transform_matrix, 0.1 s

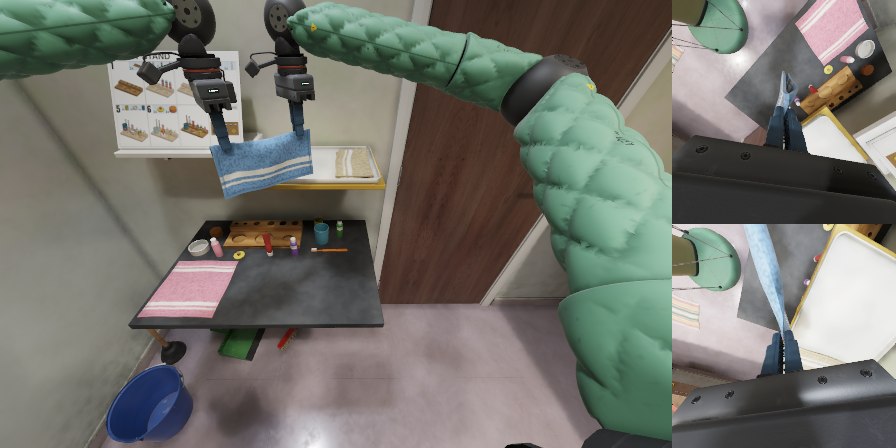R 758 -5 546, 0 -1 -100, 90 44 0, 4. L 680 157 546, 1 0 -100, 90 44 1, 4. Base. Head -9 37. Camera 152 -11 709, 78 -12 -61, -15 -99 0
right matrix: -0.439 0.899 0.000 0.758 0.899 0.439 -0.007 -0.005 -0.006 -0.003 -1.000 0.546; gripper: 0.004
left matrix: -0.435 0.900 0.009 0.680 0.900 0.435 -0.003 0.157 -0.007 0.007 -1.000 0.546; gripper: 0.004
base: 0.000 0.000 0.000
head: -0.149 0.650

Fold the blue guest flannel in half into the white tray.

right matrix: -0.574 0.819 0.019 0.797 0.819 0.574 -0.005 -0.009 -0.015 0.013 -1.000 0.551; gripper: 0.000
left matrix: -0.571 0.821 0.026 0.694 0.821 0.571 -0.004 0.138 -0.018 0.019 -1.000 0.551; gripper: 0.000
